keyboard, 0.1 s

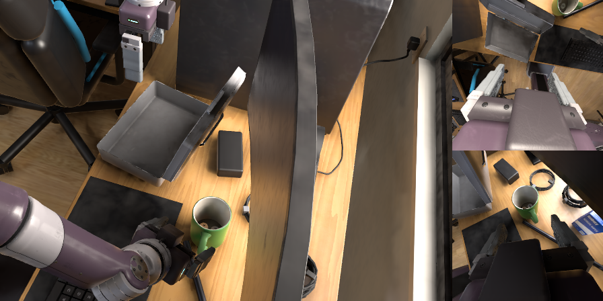R 25 803 389, 40 68 61, 84 -1 -54, 94. L -68 587 633, 0 100 0, -26 0 -97, 94. Camera 1695, 10 80 59, 99 -13 0

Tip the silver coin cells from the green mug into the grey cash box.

R> f7 L> f8
